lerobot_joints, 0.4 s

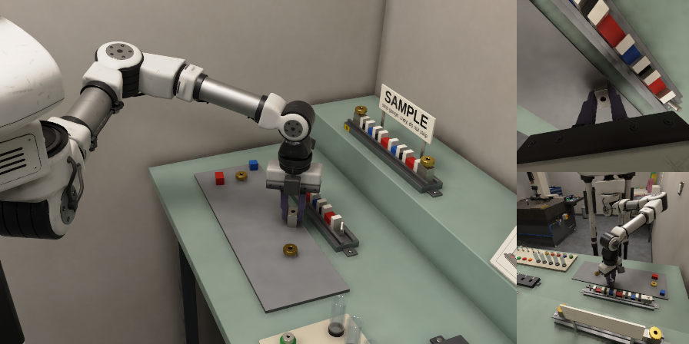R joints -43 104 102 102 79 76 -94, 745 -63 34, 1 0 -100, 61 -79 1, 23. Torso joints 630. Base. Camera 5 -752 751, 58 63 -52, 74 -67 1
{"j1.pos": -42.6, "j2.pos": 103.6, "j3.pos": 101.7, "j4.pos": 102.2, "j5.pos": 79.2, "j6.pos": 75.6, "j7.pos": -94.4, "grip.pos": 20, "t1.pos": 630.0, "forward.pos": 0.0, "left.pos": 0.0, "turn_left.pos": 0.0}

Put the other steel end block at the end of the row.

{"j1.pos": -42.8, "j2.pos": 104.5, "j3.pos": 100.6, "j4.pos": 102.2, "j5.pos": 78.1, "j6.pos": 76.5, "j7.pos": -94.2, "grip.pos": 9, "t1.pos": 630.1, "forward.pos": 0.2, "left.pos": 0.0, "turn_left.pos": 0.0}
